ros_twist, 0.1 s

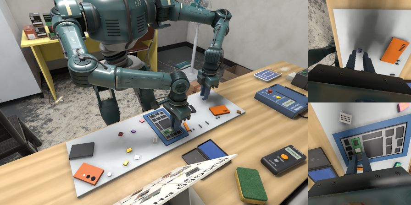R 490 20 34, 0 1 -100, -100 0 0, 15. L 394 269 40, 0 0 -100, 98 -22 0, 21. Base. Camera 869 -296 533, -68 40 -61, 51 86 -1

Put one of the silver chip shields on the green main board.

right_twist: {linear: {x: 0.000, y: 0.000, z: 0.000}, angular: {x: 0.00, y: 0.00, z: 0.00}}
right_gripper: {position: 0.010}
left_twist: {linear: {x: 0.000, y: 0.000, z: 0.000}, angular: {x: 0.00, y: 0.00, z: 0.00}}
left_gripper: {position: 0.021}
cmd_vel: {linear: {x: 0.000, y: 0.000}, angular: {z: 0.00}}
